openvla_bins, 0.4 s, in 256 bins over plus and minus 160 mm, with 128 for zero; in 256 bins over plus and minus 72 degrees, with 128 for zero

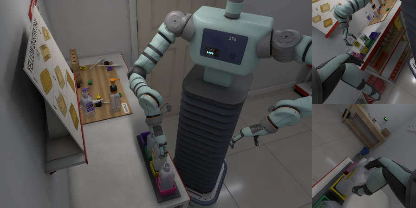R 17 182 905, -3 76 65, 30 63 -72, 46, tips 13 9 104, 18 68 105, 4 68 105. L 347 157 895, -1 76 65, 100 -2 4, 81, tips 13 10 103, 18 -89 104, 3 -90 105. Base. Camera 879, 1 -76 -65

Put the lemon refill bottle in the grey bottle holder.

128 145 143 128 128 128 100 128 128 128 128 128 128 128 128 128 128 128 128 128 128 128 255 128 128 128 128 128 128 128 128 128 128 128 128
